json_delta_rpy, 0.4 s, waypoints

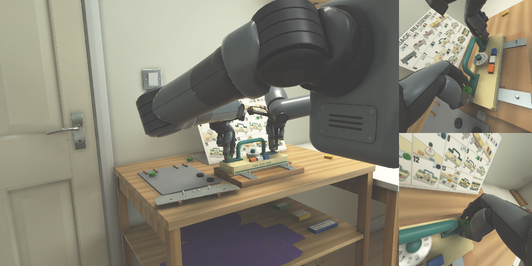R 637 -239 78, 0 0 -100, 71 -70 0, 20, tips 15 27 124, 25 64 125, 6 63 125, -14 43 56. L 636 -32 80, 1 1 -100, -68 73 -1, 19, tips 17 -28 123, 25 -64 125, 6 -63 124, -14 -43 56. Base. Camera -252 546 356, 87 -46 -18, -47 -88 -4

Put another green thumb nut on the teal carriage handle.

{"right": {"position": {"x": -0.5, "y": -0.5, "z": 0.3}, "rotation": {"roll": 0.3, "pitch": 0.5, "yaw": 41.4}, "grip": 0.27, "thumb": {"thumb_x": 0.9, "thumb_y": -2.5, "thumb_z": 0.0}, "index": {"index_x": 0.0, "index_y": 3.0, "index_z": 0.0}, "middle": {"middle_x": 0.0, "middle_y": 2.7, "middle_z": 0.1}, "ring": {"ring_x": 0.2, "ring_y": -0.3, "ring_z": 0.7}}, "left": {"position": {"x": 1.4, "y": -1.4, "z": -1.8}, "rotation": {"roll": -0.3, "pitch": 0.1, "yaw": 41.2}, "grip": 0.22, "thumb": {"thumb_x": -0.9, "thumb_y": 0.0, "thumb_z": -0.2}, "index": {"index_x": 0.0, "index_y": -1.4, "index_z": -0.1}, "middle": {"middle_x": 0.0, "middle_y": -2.0, "middle_z": -0.1}, "ring": {"ring_x": 0.2, "ring_y": 0.7, "ring_z": 0.4}}, "base": {"forward": 0.1, "left": 0.0, "turn_left": 0.0}}
